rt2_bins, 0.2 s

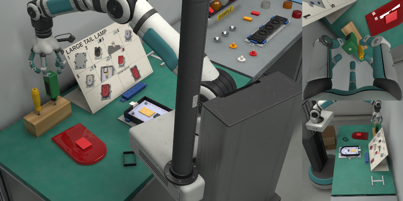R 705 252 255, 1 1 -100, -33 94 0, 66, tips 0 -41 146, 39 -13 146, 24 33 147, -24 33 146, -39 -12 147. Base. Camera -606 655 1140, 65 -44 -62, -55 -84 2

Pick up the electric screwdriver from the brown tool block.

0 133 127 127 127 132 135 149 128 128 128 128 128 128 128 128 128 128 128 128 128 128 128 128 128 128
